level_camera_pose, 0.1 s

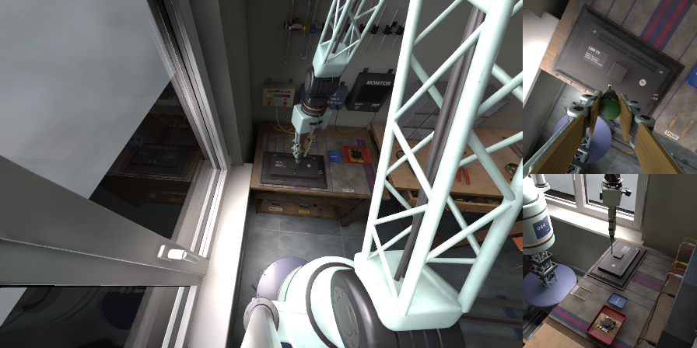R 186 639 537, 0 100 0, 96 0 29, 31. Camera 882, 0 84 54, 100 0 0
R547660384500600500596500529031

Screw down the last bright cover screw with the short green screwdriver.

R547660384500600500600500493000
